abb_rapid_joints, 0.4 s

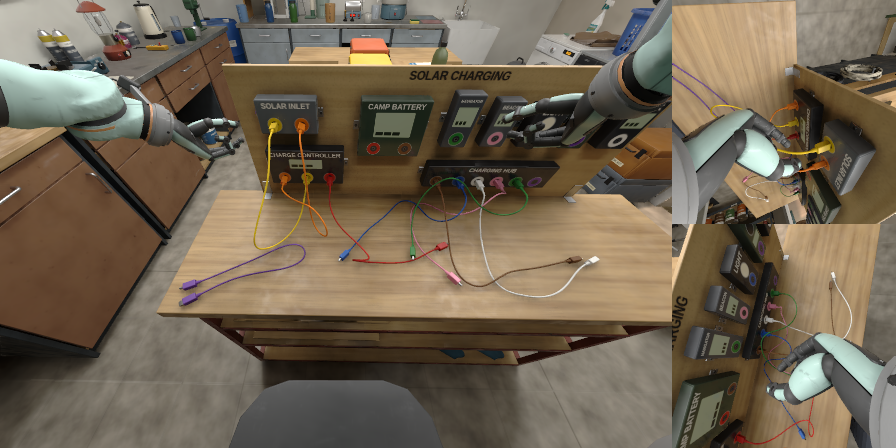R joints 115 98 -83 122 118 -86 -161, 492 -283 331, 72 53 -45, -1 -64 -77, 10, tips 13 23 104, 13 56 105, 5 36 63. L joints 141 74 -147 102 -164 -28 110, 578 205 274, 61 -79 -1, 3 1 100, 10, tips 13 -24 104, 13 -56 105, 5 -36 62. Torso joints 243. Base. Head 0 42. Camera 141 0 504, 65 0 -76, 0 -100 0
T_ROB_R: MoveAbsJ [114.8,98.3,-82.6,121.9,118.4,-86.3,-160.7], vmax, fine, tool0;
T_ROB_R: g_MoveTo 10.4;
T_ROB_R: Set_thumb [12.6,23.1,104.1];
T_ROB_R: Set_index [12.9,55.8,105.0];
T_ROB_R: Set_middle [5.4,36.4,62.5];
T_ROB_L: MoveAbsJ [141.0,74.0,-146.9,102.4,-163.9,-28.4,110.4], vmax, fine, tool0;
T_ROB_L: g_MoveTo 10.1;
T_ROB_L: Set_thumb [12.8,-23.6,104.0];
T_ROB_L: Set_index [13.0,-56.3,105.4];
T_ROB_L: Set_middle [5.5,-36.3,62.2];
Set_torso [243.0];
Set_base [0.0,0.0,0.0];
Set_head [0.0,42.5];

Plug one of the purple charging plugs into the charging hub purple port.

T_ROB_R: Set_thumb [12.5,22.3,104.1];
T_ROB_R: Set_index [12.5,56.0,105.0];
T_ROB_R: Set_middle [5.4,36.5,62.7];
T_ROB_L: MoveAbsJ [140.9,74.3,-147.0,102.3,-163.9,-28.7,110.3], vmax, fine, tool0;
T_ROB_L: g_MoveTo 10.6;
T_ROB_L: Set_thumb [12.7,-23.7,104.0];
T_ROB_L: Set_index [12.9,-56.6,105.4];
T_ROB_L: Set_middle [5.5,-36.3,61.7];
